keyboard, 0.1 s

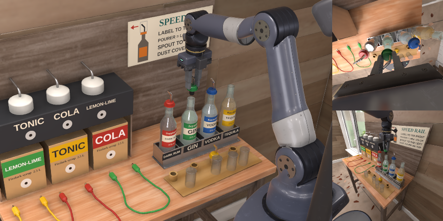R 128 837 1502, 0 100 1, 81 0 59, 27. Base. Camera 1125, 2 53 85, 100 -5 0

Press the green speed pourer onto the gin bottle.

> x26
